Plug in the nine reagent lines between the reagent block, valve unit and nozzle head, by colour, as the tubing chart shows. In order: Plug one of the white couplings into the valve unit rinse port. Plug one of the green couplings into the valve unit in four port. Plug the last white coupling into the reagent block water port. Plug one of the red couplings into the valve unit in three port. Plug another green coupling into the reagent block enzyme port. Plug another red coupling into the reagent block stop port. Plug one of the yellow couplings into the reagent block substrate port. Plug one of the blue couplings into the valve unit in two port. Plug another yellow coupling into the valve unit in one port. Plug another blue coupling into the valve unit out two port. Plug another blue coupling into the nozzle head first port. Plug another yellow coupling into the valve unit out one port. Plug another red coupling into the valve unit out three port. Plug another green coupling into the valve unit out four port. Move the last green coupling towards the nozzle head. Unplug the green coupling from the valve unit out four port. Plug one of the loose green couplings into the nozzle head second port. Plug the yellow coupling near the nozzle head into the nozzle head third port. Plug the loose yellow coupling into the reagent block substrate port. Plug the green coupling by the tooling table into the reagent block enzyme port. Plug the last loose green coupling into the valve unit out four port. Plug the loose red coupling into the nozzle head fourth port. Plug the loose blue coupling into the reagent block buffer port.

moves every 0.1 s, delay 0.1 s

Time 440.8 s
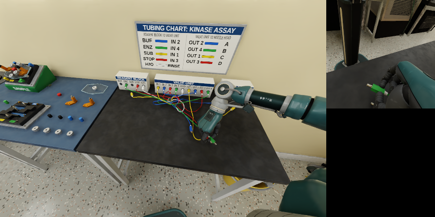C546 R554621319521595476414506449001t518535606i519557607m506545562r490543556l478542550e613553286 E488546

hold
hold
R501499495
R502499493
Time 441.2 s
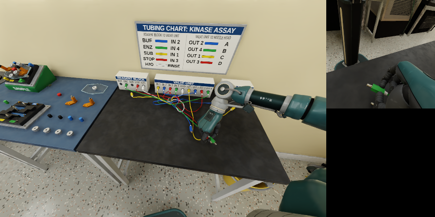C546 R554621318521595476414506449001t518535606i519557607m506545562r490543556l478542550e613553286 E488546

R503500493
R504500493
R504500492
R503500491
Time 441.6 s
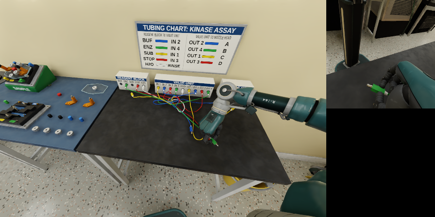C546 R556621316521595477414506449001t517535606i519557607m506545562r490543556l478542550e615553283 E488546

R499499500
R498499502
R498500500
hold
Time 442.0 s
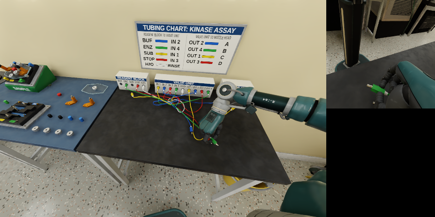C546 R555621317521595476414506449001t517535607i519557607m506545562r490543556l478542550e614553284 E488546

hold
hold
hold
hold
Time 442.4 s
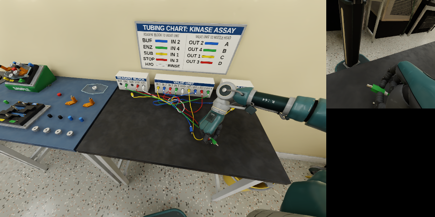C546 R555621317521595476414506449001t517535607i519557607m506545562r490543556l478542550e614553284 E488546

hold
hold
hold
hold
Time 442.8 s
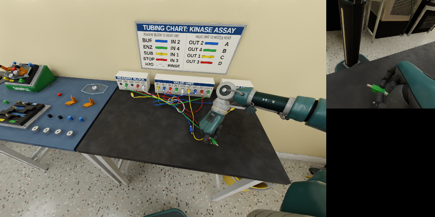C546 R555621317521595476414506449001t517535607i519557608m506545562r490543556l478542550e614553284 E488546

hold
hold
hold
hold
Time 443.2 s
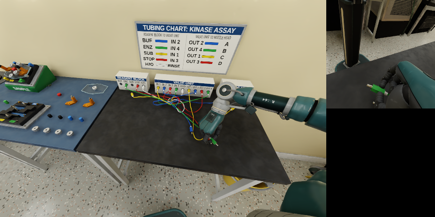C546 R555621317521595476414506449001t518535607i519557608m506545562r490543556l478542550e614553284 E488546

hold
hold
R497501507501498500500
R495501517501497500500
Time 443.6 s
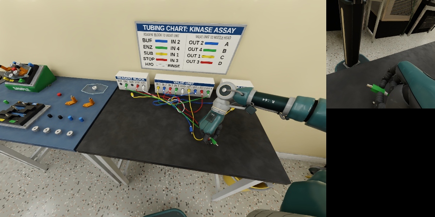C546 R555621318521595477415506448001t518535607i519557608m506545562r490543556l478542550e613553286 E488546

R494502525500496500500
R496502528500494500500
R502504530500490501500t503517490i503484489r499500499
R509505532500487503500t503512493i502488492m500500499l500500499
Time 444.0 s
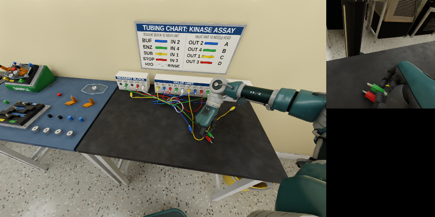C546 R554622330522595479420505440001t519535607i519557608m506545562r490543556l478542550e606553296 E488546

R514506534500485504500t502509495i501491494
R516507534499484505500t502512494i500488492l501500500
R516507533499483504500t502514492i499486490m500500501l501500501
R515508531499484503500t502516491
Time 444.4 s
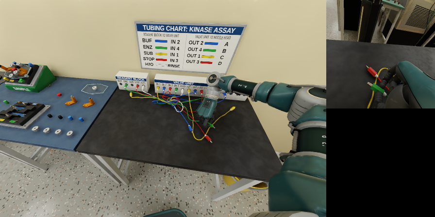C546 R561626345520596482435499424001t520535607i518557608m506545562r489543555l478542550e596556306 E488546

R511510521499489502500t503518489i504484489
R506513511500494501500t502520487i504482487
R503513503t502519488i504483488
R500510500t502515491i503487491m500500499
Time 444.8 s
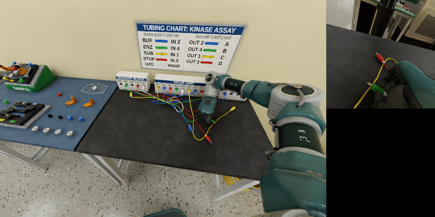C546 R564631351519597483444497417001t520535607i519557608m506545563r489543555l478542550e590559311 E488546

R499506499t501510494i502491494l500500499
Rt501510495i502491495
Ri502490494l500499500
Rt501513494i502488493m500500501l500500501
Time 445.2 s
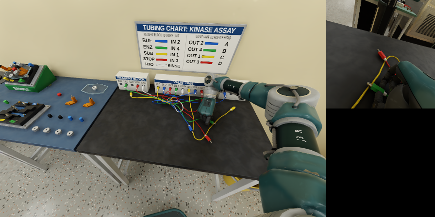C546 R564632352520597483444497417001t520535606i519557608m506545562r489543555l478542550e589560311 E488546

Rt501511495i502490494
Rt500504498i500496498m500499500l500501500
Rt500499500i499500500m500500499l500500499
Rt500498500i499501500
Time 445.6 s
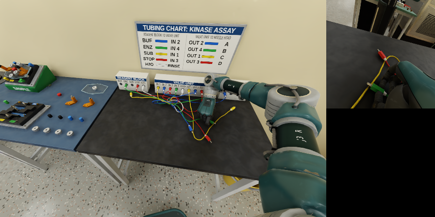C546 R564632352520597484444497417002t520534606i519558608m506545562r489543555l477542550e589560311 E488546

Rt500498500i500502500
Rt500497501i500503500
Rt500495501i500506500m500499502r500499502l501500501
Rt499494501i499506500m500499506r501497503l502498503
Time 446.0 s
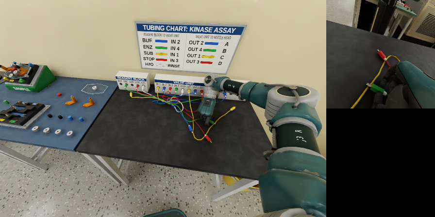C546 R564632352520597483444497417008t520530607i519561608m506545562r489543556l477542550e589560311 E488546

Rt498498499i499504500m500500507r500499505l501498506
Rt498501499i499501500m500500507r501497505l501499504
Rm500500506r500499506l501499506
Rm500499505
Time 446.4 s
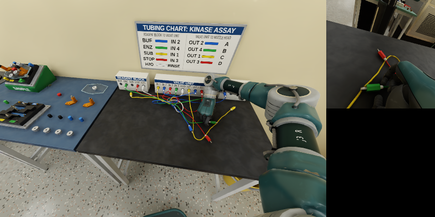C546 R564632352520597483444497417011t518529606i517565608m507544571r490540562l479540556e589560311 E488546

Rr500501503l500499504
Rr500500502
R499497498l500500501
R499491498r500500501e500494500
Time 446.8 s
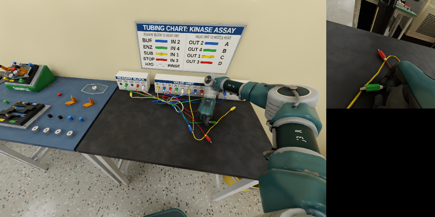C546 R564632352520597483444497417010t518529606i517565608m507544574r490540566l478539560e589560311 E488546

R500484500500498500500
R500475503501493499500
R501470508502486499500
R503469515504475498500
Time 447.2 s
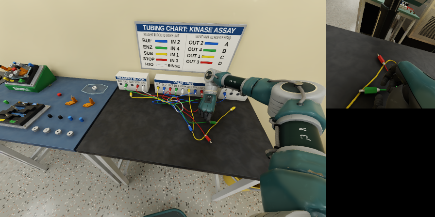C546 R565623354522597487453499412010t517529606i517565608m507544574r490540566l479539560e589555311 E488546

R505472521506465497500
R505477524507460497500
R506481524507459498500
R507485524507459499500e495483501
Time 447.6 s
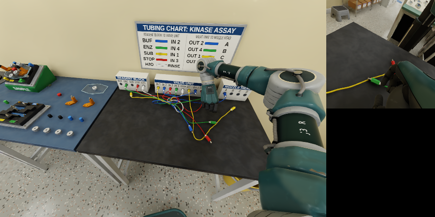C546 R568613364525596510506509401010t517529606i517565608m507544574r490540566l479539560e584548314 E488546

R507488524507459500500
R507492525507459502500
R507497525507459503500
R507501525506459504500
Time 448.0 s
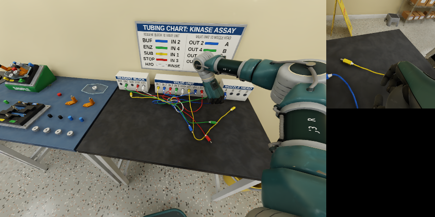C546 R571610376510595531561519423010t517529606i517565608m507544574r490540566l479539560e587543312 E488546

R507504524506460504500
R507508523505462505500
R506510521504466505500
R505510516502473504500
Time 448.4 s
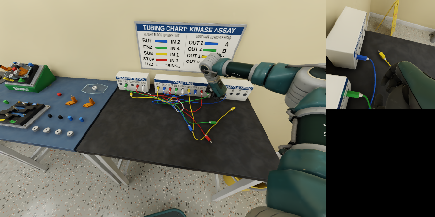C546 R573613387484592535590528467010t517529606i517565608m507544574r490540566l479539560e594544307 E488546

R503508511502482503500
R501504505501491502500
R500500501501497501500
hold
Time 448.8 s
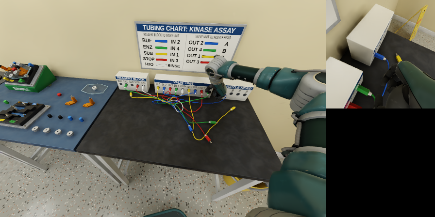C546 R573615390475591533594531484010t517529606i517565608m507544574r490540566l479539560e596546305 E488546

R499499498
R499500499
R499505506
R498510513
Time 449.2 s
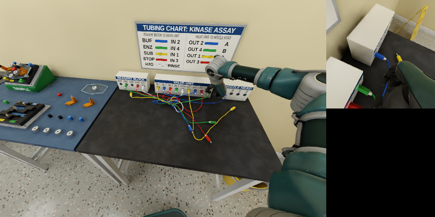C546 R573616392475591533594531484010t517529606i517565608m507544574r490540566l479539560e595546306 E488546

R496512514
R496511512500501499500
R497510507
R497509504
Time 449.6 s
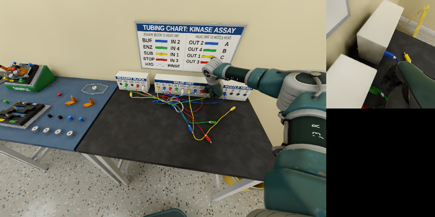C546 R572621397476591533594531483010t517529606i517565608m507544574r490540566l479539560e590549310 E488546

R498505501
hold
hold
hold
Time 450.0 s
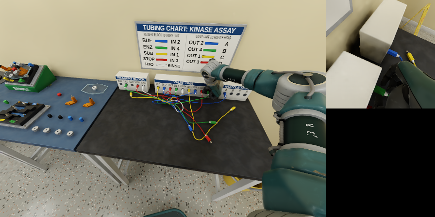C546 R572623398476591533594531483010t517529606i517565608m507544574r490540566l479539560e589550311 E488546

hold
hold
R499498499
hold
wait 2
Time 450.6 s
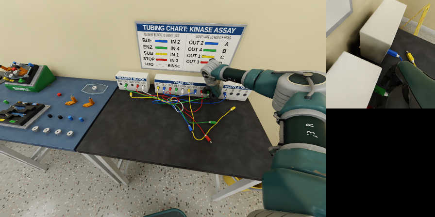C546 R572622398476591533594531483010t517529606i517565608m507544574r490540566l479539560e589550311 E488546

hold
hold
hold
hold
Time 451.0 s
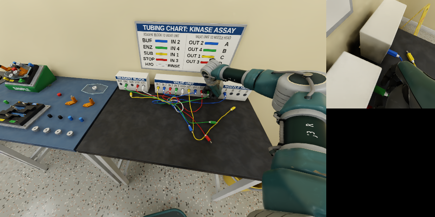C546 R572622398476591533594531483010t517529606i517565608m507544574r490540566l479539560e589550311 E488546

Rt500503500i500497500
Rt500505500i501495500
Ri501495500
Rt500498500i501495500
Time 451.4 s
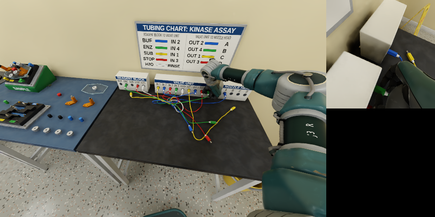C546 R572622398476591533594531483005t517532607i518561608m507544574r490540566l479539560e589550311 E488546

Ri500495500
Rt500502498i500496498
Rt501512494i502490493m500500498r500500497l500500498
Rt502520490i503485489m500500497l501500497
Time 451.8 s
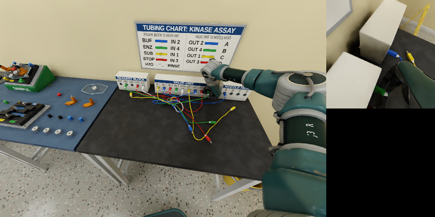C546 R572622398476591533594531483003t517532606i519557607m507544573r490540565l479539559e589550311 E488546

Rt503519490i504483489m500500497r500500497
R499499498t503520490i504482489m500500497r500500497l501501497
Rt502519490i503481488m500500497r500500497
Rt501515493i503485491m500500497r500500497l500500498
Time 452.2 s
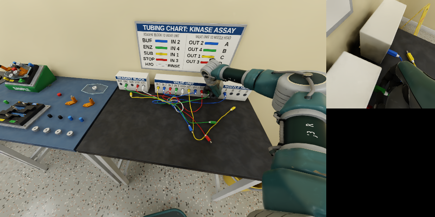C546 R572622398476591533594531483001t518534606i519557607m507544569r490540561l479540555e589549311 E488546

Rt501511495i502488494m500500497r500500497l500500498
Rt500508496i501491495m500500497l500500498
Rt500504498i500494497m500500497r500501498l500501498
Rt500502499i500496498m500501499r499502500l500501499
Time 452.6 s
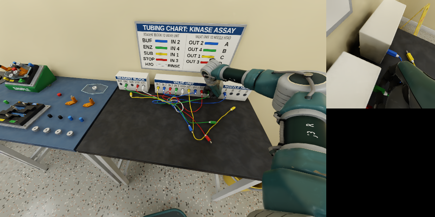C546 R572622398476591533594531483002t518534606i518557608m507544565r490540558l479540553e589549311 E488546

R499500497m500500502r499501501l500500501
Rm500500504r500500503l500499503
R498500496r500500503
R498500495m500500503
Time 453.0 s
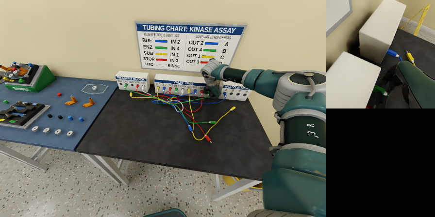C546 R572622397476591533594531483002t518534606i519558608m507544568r490541561l478540555e589549311 E488546

R498500494r500500502l501500501
R498500494l501500501e501497498
R498500493
R498500494
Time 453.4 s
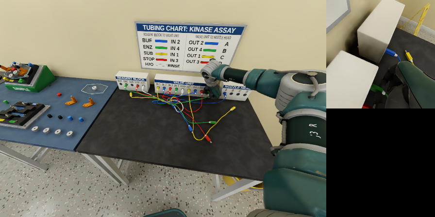C546 R571622396476591534594531483002t519534606i519557608m507544570r490541563l479540556e590548310 E488546

R498501494
R498501494t498503498i500495497
R498500493
R498499494t499505498i501494497r500500499
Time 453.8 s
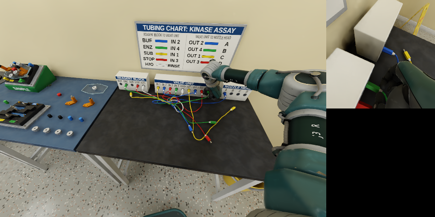C546 R571622394476591533594531483000t517535605i519554606m507544570r490541563l479540556e591548309 E488546

R499499493t501506498i501495498m500500499l500500499
R498499493m500500497r500500497l500501498
R499499494t501506498i501495498
Rt500507497i501494498m500500497r500501497l500501498
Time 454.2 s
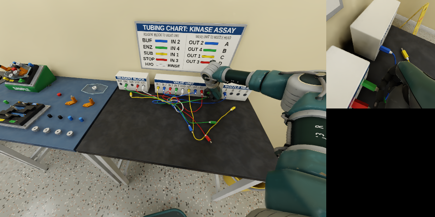C546 R571622392476591533594531483000t519537605i519552606m507544567r490541560l479540555e592548308 E488546

Rt500508496i501493497
Rt500509495i501493496
Rt500510495i501492496
Rt501511494i502491495
